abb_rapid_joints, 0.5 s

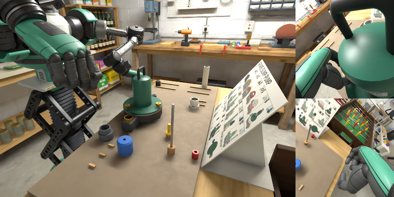R joints 86 73 -63 100 78 -75 22, 536 -360 1123, 0 1 -100, 100 7 0, 14, tips 18 26 107, 17 68 108, 7 43 74, -10 41 66, -22 39 60. L joints 85 32 -101 116 45 -111 147, 436 114 912, 17 0 -98, -49 -87 -9, 20, tips 14 -26 125, 25 -60 126, 7 -61 125, -10 -40 66, -22 -39 60. Torso joints 290. Base. Camera 793 -582 1254, -38 82 -43, 91 41 -3
T_ROB_R: MoveAbsJ [86.1,73.3,-62.5,100.0,77.7,-75.1,21.7], vmax, fine, tool0;
T_ROB_R: g_MoveTo 14.0;
T_ROB_R: Set_thumb [17.6,26.4,106.6];
T_ROB_R: Set_index [17.5,67.7,107.9];
T_ROB_R: Set_middle [6.5,43.3,74.5];
T_ROB_R: Set_ring [-10.0,40.6,65.9];
T_ROB_R: Set_little [-21.7,38.7,59.7];
T_ROB_L: MoveAbsJ [84.6,31.8,-101.1,116.4,45.4,-110.6,147.2], vmax, fine, tool0;
T_ROB_L: g_MoveTo 19.9;
T_ROB_L: Set_thumb [14.4,-25.5,124.7];
T_ROB_L: Set_index [24.6,-59.5,125.7];
T_ROB_L: Set_middle [6.6,-61.4,125.4];
T_ROB_L: Set_ring [-9.7,-40.0,66.0];
T_ROB_L: Set_little [-21.5,-39.1,59.6];
Set_torso [290.5];
Set_base [0.0,0.0,0.0];

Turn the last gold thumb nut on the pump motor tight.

T_ROB_R: MoveAbsJ [86.3,73.3,-62.5,99.9,77.8,-75.2,21.7], vmax, fine, tool0;
T_ROB_R: g_MoveTo 14.3;
T_ROB_R: Set_thumb [17.6,26.5,106.6];
T_ROB_R: Set_index [17.6,67.5,107.9];
T_ROB_R: Set_middle [6.5,43.3,73.7];
T_ROB_R: Set_ring [-10.0,40.4,65.5];
T_ROB_R: Set_little [-21.5,38.6,59.7];
T_ROB_L: MoveAbsJ [95.7,56.7,-114.6,130.6,29.6,-61.2,98.3], vmax, fine, tool0;
T_ROB_L: g_MoveTo 0.0;
T_ROB_L: Set_thumb [17.4,-56.4,113.7];
T_ROB_L: Set_index [20.8,-44.9,119.6];
T_ROB_L: Set_middle [5.4,-49.4,120.1];
T_ROB_L: Set_ring [-9.7,-40.0,63.0];
T_ROB_L: Set_little [-20.5,-39.1,56.7];
Set_torso [289.6];
